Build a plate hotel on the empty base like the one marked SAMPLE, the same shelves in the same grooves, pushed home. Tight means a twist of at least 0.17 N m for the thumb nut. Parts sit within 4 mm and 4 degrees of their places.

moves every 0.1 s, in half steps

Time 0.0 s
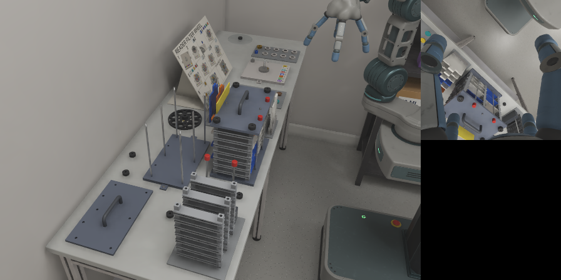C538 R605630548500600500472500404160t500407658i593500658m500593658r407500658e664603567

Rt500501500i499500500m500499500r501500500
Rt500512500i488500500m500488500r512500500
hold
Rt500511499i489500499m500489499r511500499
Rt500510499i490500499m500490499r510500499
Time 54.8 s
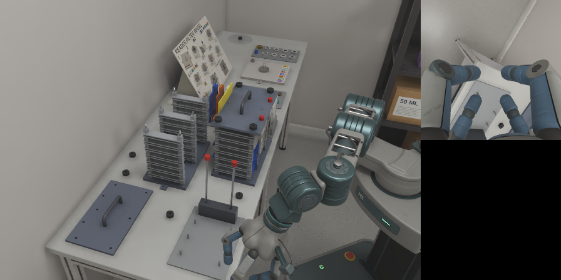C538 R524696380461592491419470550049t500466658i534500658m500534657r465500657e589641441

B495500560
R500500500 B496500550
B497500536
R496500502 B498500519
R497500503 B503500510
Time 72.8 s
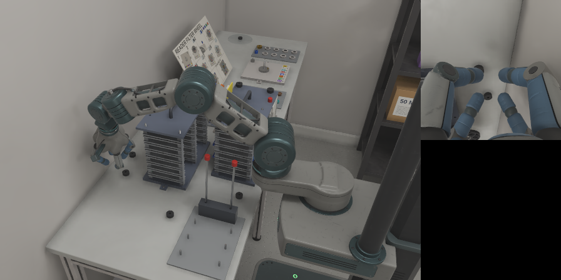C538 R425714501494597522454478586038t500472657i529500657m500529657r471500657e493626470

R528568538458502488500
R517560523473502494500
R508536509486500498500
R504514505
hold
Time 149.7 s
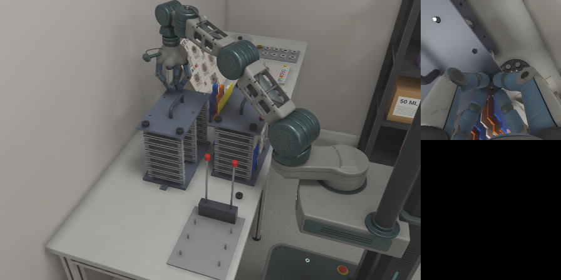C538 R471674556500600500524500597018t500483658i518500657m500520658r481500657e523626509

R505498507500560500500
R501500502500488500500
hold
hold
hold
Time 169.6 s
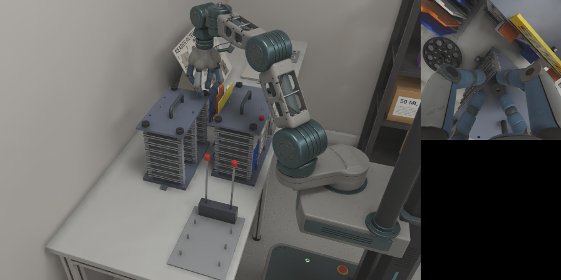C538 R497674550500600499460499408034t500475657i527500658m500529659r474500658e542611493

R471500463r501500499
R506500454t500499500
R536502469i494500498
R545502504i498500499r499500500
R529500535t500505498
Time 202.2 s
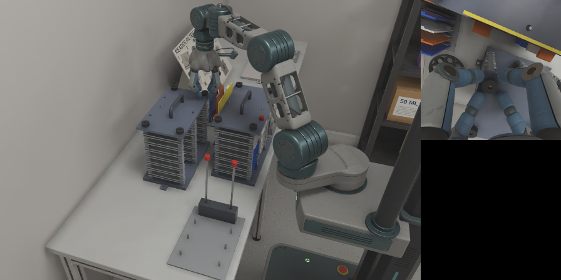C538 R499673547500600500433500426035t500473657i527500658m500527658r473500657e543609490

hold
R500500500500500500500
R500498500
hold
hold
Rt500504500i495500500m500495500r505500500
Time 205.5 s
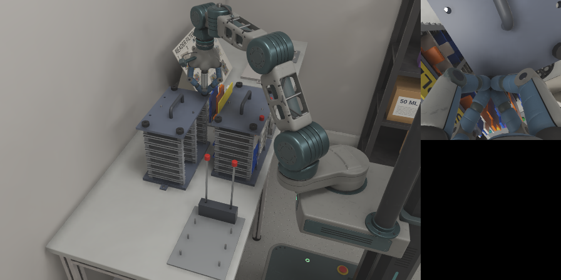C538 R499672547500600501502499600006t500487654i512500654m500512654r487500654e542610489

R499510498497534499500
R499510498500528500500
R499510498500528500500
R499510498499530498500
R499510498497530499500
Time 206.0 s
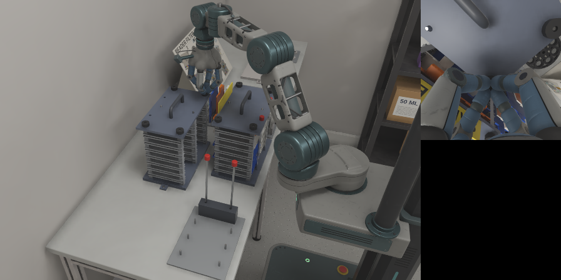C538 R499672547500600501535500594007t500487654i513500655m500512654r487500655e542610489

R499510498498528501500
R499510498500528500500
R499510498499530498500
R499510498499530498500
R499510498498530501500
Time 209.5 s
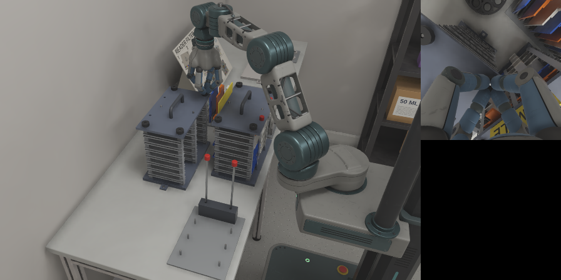C538 R499672547500600500592500460009t500485654i513500654m500513654r487500654e542611490

Rt500488503i515500503m500515503r485500503
Rr490500502
Ri504500501
hold
R500502500500490500500
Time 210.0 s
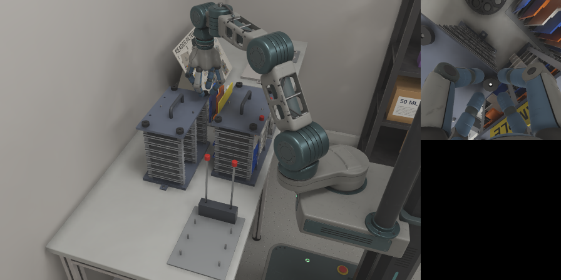C538 R499672547500600500592500461036t500473657i527500658m500527657r472500657e542611490

R500506500500448500500
R498508501500408500500
R497506499500390500500
R499502498500388500500
R500500500500386500500
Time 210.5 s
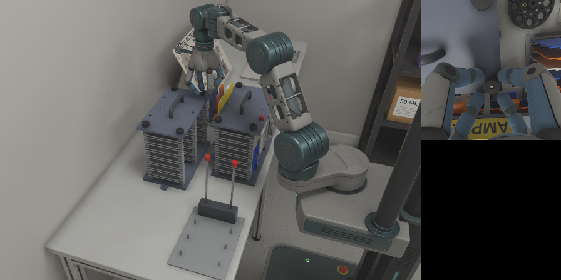C538 R499673547500600500590500545036t500473657i527500658m500527657r472500657e542611490

R501500502501386502500
R501500502500388500500
R503500501500388500500
R500500500500386500500
R500500500500386500500
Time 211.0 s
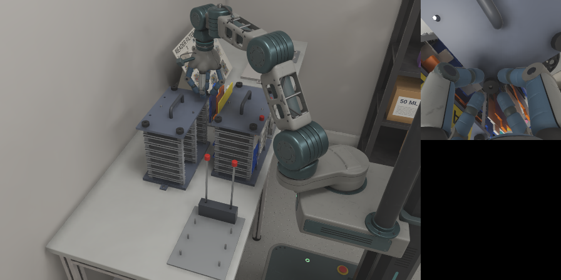C538 R499673547500600500506500600036t500473657i527500658m500528657r472500657e542610490

R499500498500388500500
R499500498500388500500
R500500500500388500500e498504501
R501500502500388500500
R500500500500386500500
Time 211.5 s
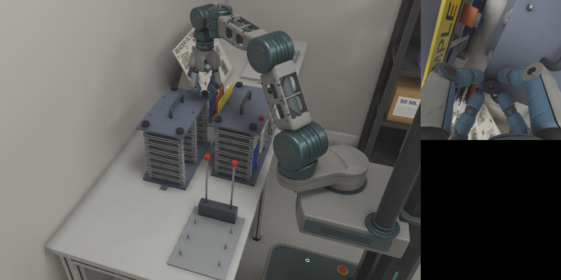C538 R499673547500600500423500564036t500473657i527500658m500527657r472500657e543610490

R500500500500386500500
R500500500500388500500
R500500500502388499500
R500500500502388499500
R500500500500386500500
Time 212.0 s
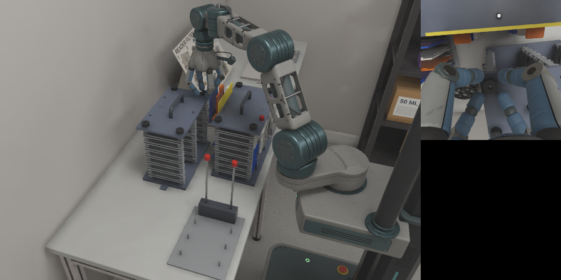C538 R499673547500600500406500465036t500473657i527500658m500528657r472500657e542609490

R500500500500386500500e498502501
R500498500500398500500
R499498498500438500500
hold
hold
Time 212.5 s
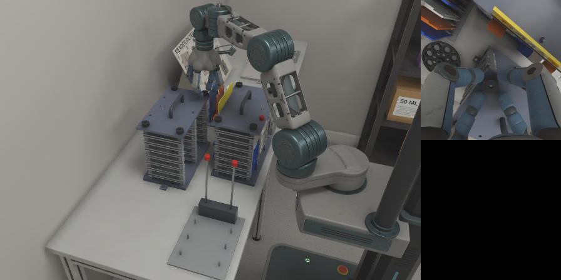C538 R499673547500600500451500413036t500473657i527500658m500527657r472500657e542609490

hold
Rt500504500i495500500m500496500r505500500
hold
Rt500504500i495500500m500496500
Rt500504500i495500500m500496500r505500500
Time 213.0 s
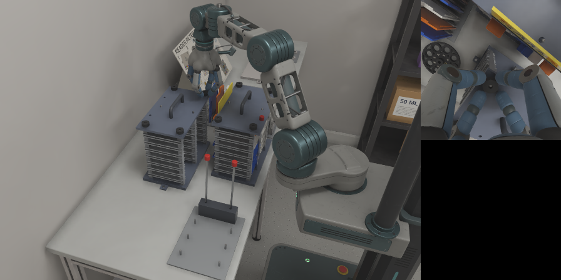C538 R499673547500600500450500413028t500477657i523500658m500524657r477500657e542609490

Rt500504500i495500500m500496500r505500500
Rt500504500i495500500m500496500r505500500
Rt500499500i500500499m500496500r501500500
Rt500499500i500500499m500496500
R500502500t500504499i493500498m500497499r505500498
Rt500509496i486500494m500490495r513500494
Rt500513494i480500491m500484491r519500491
Rt500513494i480500490m500483491r520500490
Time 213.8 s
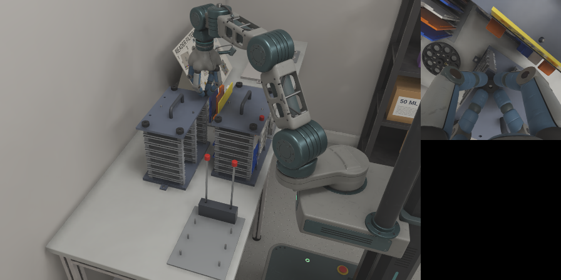C538 R499673547500600500450500413019t500480657i519500658m500519657r481500657e543609490

R500500500500508500500t500512495m500483491
R500502500500538500500i480500490m500484491
R500502500500568500500
R500502500500582500500
R500502500500586500500
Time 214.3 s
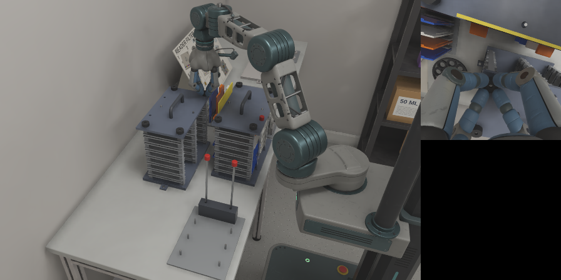C538 R499673547500600500420500440011t500483656i517500657m500514654r483500657e543609490

R499506498500586500500t500504498i487500494m500496499r510500495
R500508500499586498500t500499500i497500498m500499500r503500498
R500510500497586499500i495500498m500498499r505500498
R498510501498586501500t500501500i494500497m500496498r506500497
R500510500500586500500i493500497m500496498r507500497e497508497
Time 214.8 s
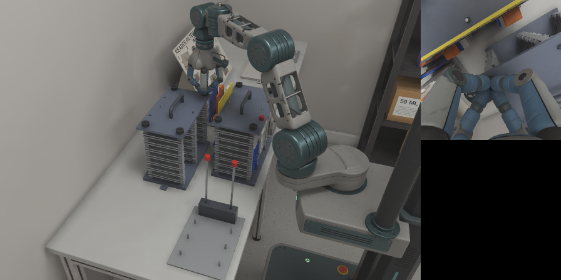C538 R499672547500600500400500506007t500487654i512500655m500513654r487500655e543609490

R500510500500586500500t500502499i492500496m500495497r507500496
R500510500497588499500t500503498i491500495m500493496r509500495
R500510500497588499500i490500495m500492496r511500495
R500510500498586501500t500504498i489500494m500490495r512500494
R500510500500586500500t500504498i488500494r512500494
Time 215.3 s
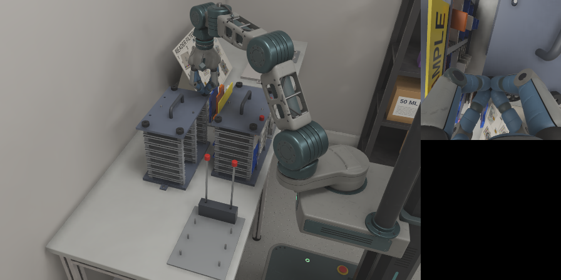C538 R499672547500600500440499580006t500488654i512500654m500512654r487500654e542610490

R500510500500586500500m500491495
R500510500497588499500
R500510500497588499500i488500493
R500510500500582500500
R500510500500560500500
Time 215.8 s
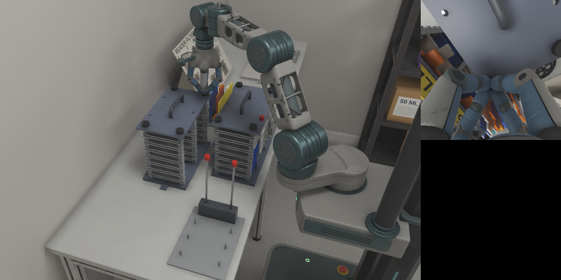C538 R499672547500600500513500599006t500487654i512500654m500512654r487500654e542610489

R499510498500540500500
R500510500497532499500
R499510498497530499500
R499510498500530500500e498508496
R499510498500530500500
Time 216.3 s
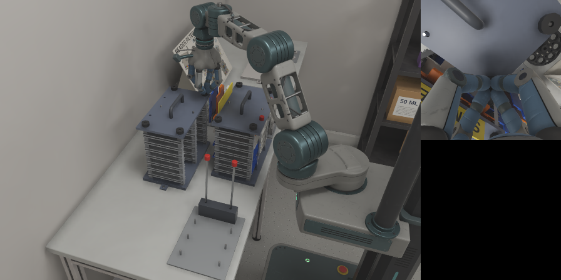C538 R499672547500600500542500591007t500487654i513500655m500513654r487500655e542610489

R499510498500532500500
R500510500497530499500
R500510500499530498500
R500510500500530500500
R499510498500530500500
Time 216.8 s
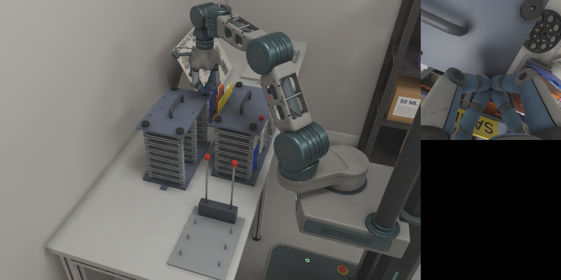C538 R499672547500600501564500576007t500487654i513500655m500513654r487500655e542611489

R499510498498536501500
R499510498497556499500
R499510498499574498500
R499510498499584498500
R499510498500582500500
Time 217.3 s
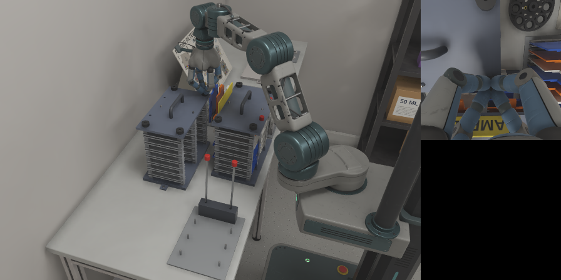C538 R499672547500600500595500532007t500487654i513500655m500513654r487500655e542611489

R500510500498562501500
R500510500498540501500
R500510500499532498500
R499510498499530498500
R497510499500530500500
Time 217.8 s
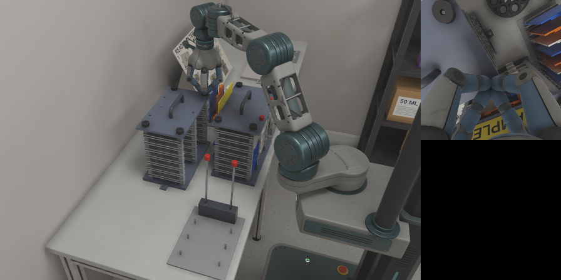C538 R499672547500600500600500495006t500487654i513500654m500512654r488500654e542611489

R500510500500534500500
R499510498499554498500
R498510501497568499500
R498510501498546501500
R500510500500518500500
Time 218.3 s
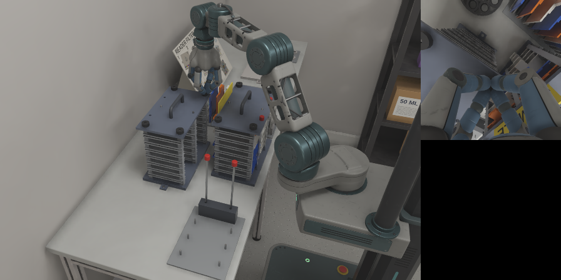C538 R499672547499600500588501453007t500487654i513500655m500513654r487500655e542611489

hold
hold
hold
R498500501500500500500
hold
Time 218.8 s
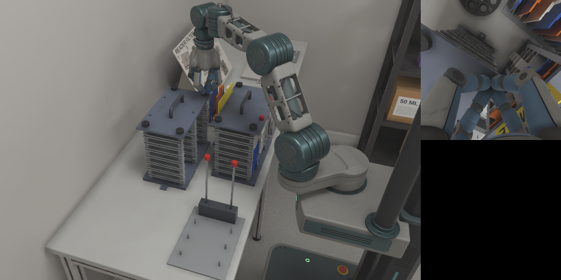C538 R499672547500600500588500452007t500487654i513500655m500513654r487500655e542611489

hold
hold
R500500500500500500500
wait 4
Rt500502498i491500495m500494496r508500495
Rt500495501i502500499m500503500r498500499
Rt500488503i512500502m500512503r488500502
Rt500486504i515500503m500515504r485500503
Rm500512503
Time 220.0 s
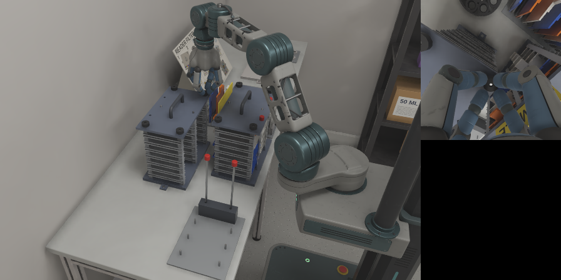C538 R499672547500600501588501452020t500479656i518500655m500518655r482500655e542611489

hold
Rt500499500r498500501
Ri501500500
R500504500500470500500
R500508500499424498500
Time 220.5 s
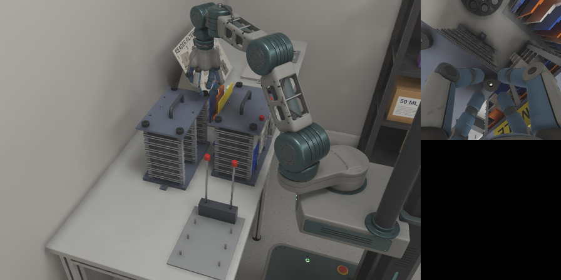C538 R499672547500600501589501454036t500473658i528500657m500527657r472500658e542611489

R500508500499396498500
R498504501500388500500
R498500501501386502500e503504501
R500500500500386500500
R501500497500386500500
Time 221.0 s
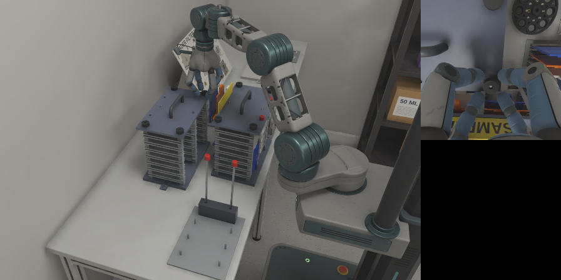C538 R499673547500600500583500556036t500473658i528500657m500527657r473500658e542612489

R500500500500386500500
R501500502500388500500
R500500500500388500500
R500500500500388500500
R500500500500388500500
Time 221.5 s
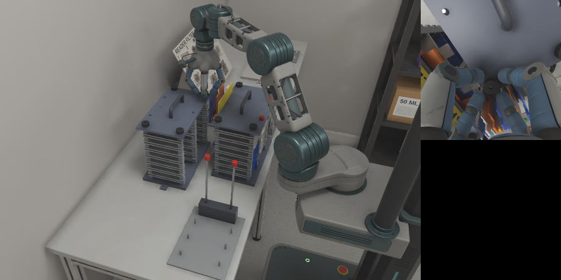C538 R499673547499600500493500600036t500473658i528500657m500527657r473500658e542611489

R500500500500386500500
R500500500500386500500
R500500500500388500500
R500500500502388499500
R500500500502388499500
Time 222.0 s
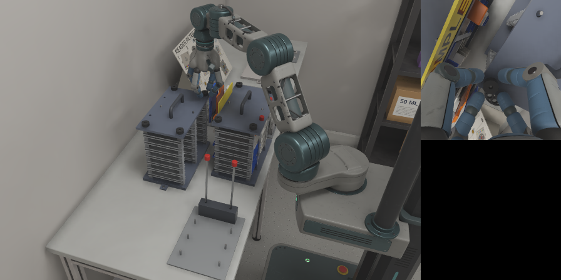C538 R499673547499600500410499544036t500473658i528500657m500527657r473500658e542612489

R499500498500386500500
R500500500500386500500e501494502
R501500502500388500500
R500500500502388499500
R500500500502388499500e495500498
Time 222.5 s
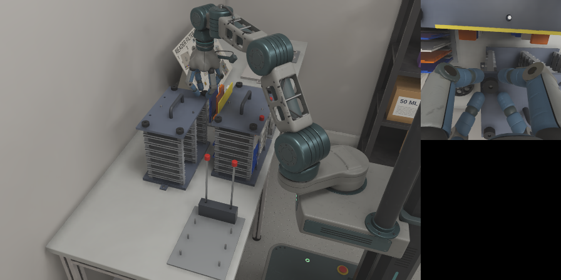C538 R499673547499600500412499453036t500473658i528500657m500527657r473500658e542612490

R499500498500420500500
R500500500500466500500
R500500500
hold
R500498500500500500500t500498500i502500500m500502500r498500500
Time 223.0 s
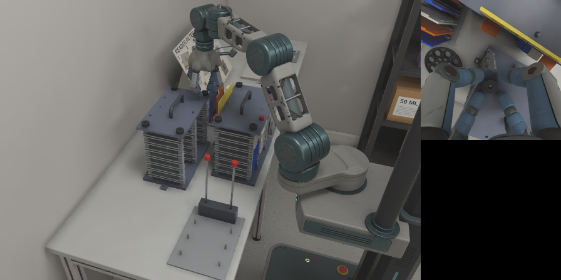C538 R499673547500600500442500419036t500473658i528500657m500527657r473500658e542612489

R500492500
R500480500
R500474500
R501476502
R500484500
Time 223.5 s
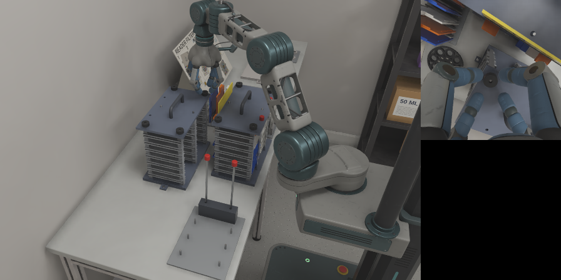C538 R499669547500600500442500419039t500471658i530500657m500529657r471500658e542611490

hold
hold
hold
hold
Rt500497500m500499500r507500501
Rr515500494
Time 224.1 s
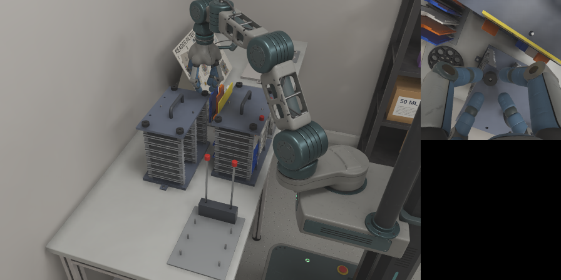C538 R499668547500600500442500419040t500470658i530500657m500529657r472500658e542610490

Rt500497500r516500494
Rr516500493
Rr515500492
Rr514500491
Rr514500491
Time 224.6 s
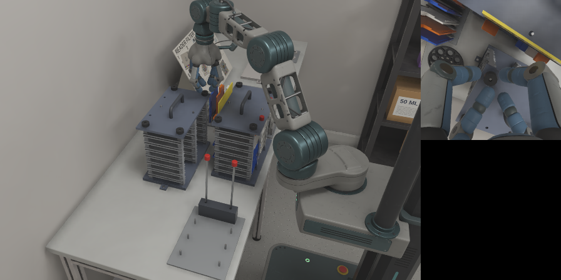C538 R499668547500600500442500419042t500467658i530500657m500528657r497500646e542610490

Rr513500490
Rr512500489
Rr512500489
Rr511500488
Rr510500488
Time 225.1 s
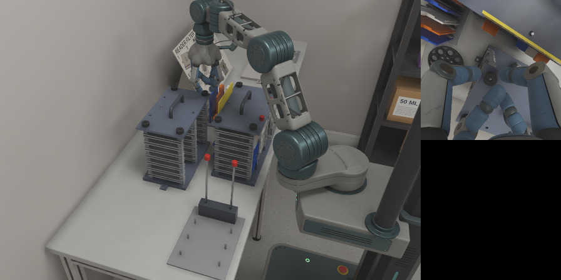C538 R499668547500600500442500419042t500467658i530500657m500528657r515500631e542610490

Ri493500501r510500487
Ri488500498r508500488
Ri484500494r505500490
Ri484500493r503500492
Ri485500492r501500493
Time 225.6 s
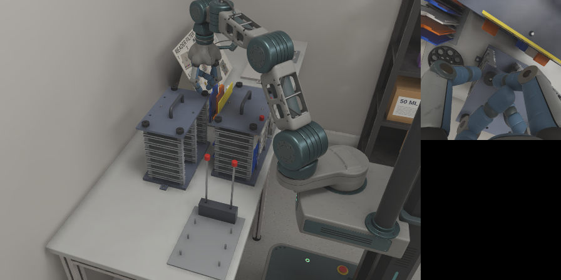C538 R499668547500600500442500419042t500467658i516500654m500528657r524500615e542610490

Ri485500492r501500493
Ri486500491r501500493
Ri486500491r501500493
Ri486500490r500500493
Ri487500490r500500494
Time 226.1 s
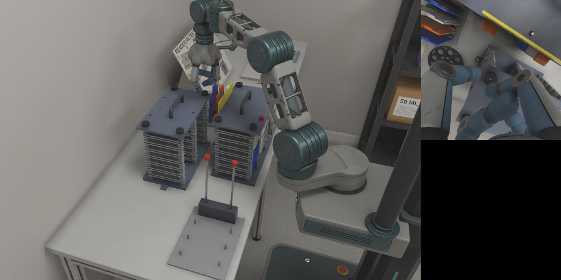C538 R499668547500600500442500419042t500467658i499500643m500528657r524500603e542610490

Ri488500489r499500494
Ri488500489
Ri489500488
R502498499i494500493
R502492490501506502500i494500493e512476497
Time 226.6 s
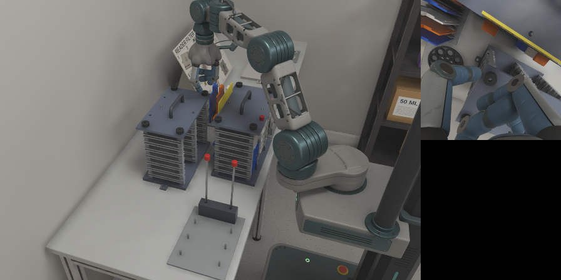C538 R499668547500600500442500419042t500467658i487500631m500528657r523500598e543610490

R500484476500512504500i495500494e526466491
R499462452502520510500
R495442430504526514500
R496430421504528514500
R494434426504526514500
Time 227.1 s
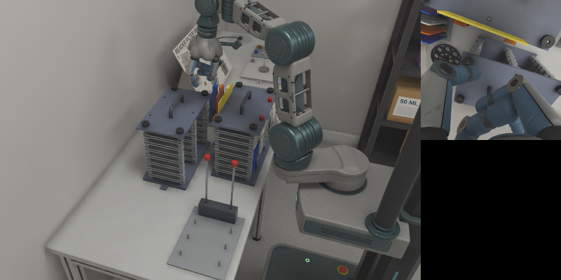C538 R497653532490599506426497433042t500467658i485500629m500528657r523500597e553601482

R494448441503520512500e550486504
R495458448500514511500e549492533
R498470460498512510500e554496553
R500476465497512508500e554498557
R498480461495512509500e553502555
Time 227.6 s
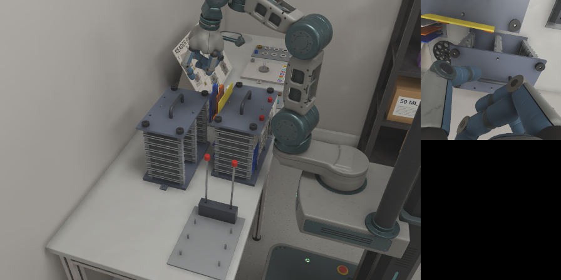C538 R495642521483598510419492442042t500467658i485500629m500528657r523500597e566598487

R498478455492514512500e552500549
R502478449489518514500e555500546
R503480442485520515500e556502548
R504486439480520515500e553502555
R506492445478520514500e550500563
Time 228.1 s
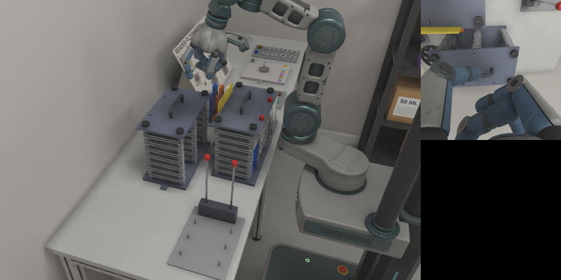C538 R495635505471596503412475460042t500467658i485500629m500528657r523500597e579599498

R510500448475520513500e545498568
R512508447473520514500e543500562
R515518441467522514500
R525534423451528517500
R536548408437536517500
